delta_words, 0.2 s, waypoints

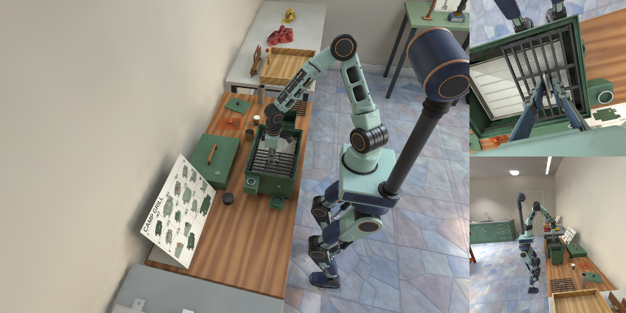R 129 1102 988, 1 100 1, -25 1 -97, 24. Base. Camera 1304, -3 74 68, 100 5 0

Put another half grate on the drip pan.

R right 1 up 6 B500500500
